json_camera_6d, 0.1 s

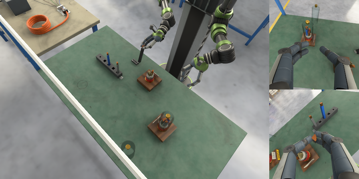R 62 -284 1115, -77 54 34, -16 -68 72, 4, tips 0 -11 144, 12 8 146, -12 11 147. L 279 -42 910, -55 79 26, -72 -61 33, 29, tips 0 24 146, 12 -22 146, -12 -23 146. Base. Camera 1039, 3 -51 -86
{"right": {"position": [0.062, -0.284, 1.115], "rotation": [-0.617, -0.502, -0.606, -0.159, -0.675, 0.720], "gripper": 0.004, "thumb": [0.000, -0.011, 0.144], "index": [0.012, 0.008, 0.146], "middle": [-0.012, 0.011, 0.147]}, "left": {"position": [0.279, -0.042, 0.910], "rotation": [-0.424, 0.005, -0.906, -0.720, -0.608, 0.334], "gripper": 0.029, "thumb": [0.000, 0.024, 0.146], "index": [0.012, -0.022, 0.146], "middle": [-0.012, -0.023, 0.146]}, "base": [0.000, 0.000, 0.000]}

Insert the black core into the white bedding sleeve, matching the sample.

{"right": {"position": [0.101, -0.249, 1.063], "rotation": [-0.694, -0.469, -0.547, -0.061, -0.719, 0.693], "gripper": 0.000, "thumb": [0.000, 0.018, 0.127], "index": [0.012, -0.017, 0.131], "middle": [-0.012, -0.018, 0.131]}, "left": {"position": [0.279, -0.042, 0.910], "rotation": [-0.424, 0.005, -0.906, -0.720, -0.609, 0.334], "gripper": 0.029, "thumb": [0.000, 0.024, 0.146], "index": [0.012, -0.023, 0.146], "middle": [-0.012, -0.023, 0.146]}, "base": [0.000, 0.000, 0.000]}
